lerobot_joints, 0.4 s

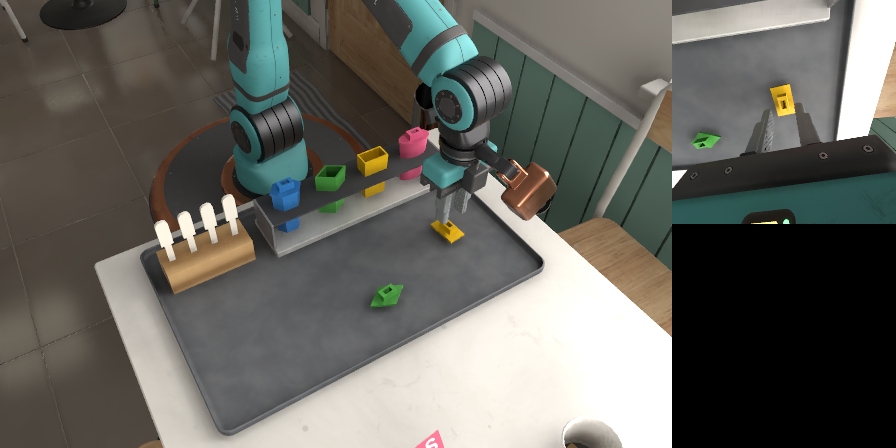R joints -4 0 117 0 63 3, 621 37 61, 0 0 -100, -1 100 0, 29. Camera 1082 -497 770, -56 38 -73, 57 82 -2
{"j1.pos": -3.8, "j2.pos": 0.3, "j3.pos": 116.5, "j4.pos": -0.1, "j5.pos": 62.8, "j6.pos": 2.9, "grip.pos": 26}

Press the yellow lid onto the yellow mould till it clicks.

{"j1.pos": -3.8, "j2.pos": 1.4, "j3.pos": 118.3, "j4.pos": -0.1, "j5.pos": 60.0, "j6.pos": 3.0, "grip.pos": 26}
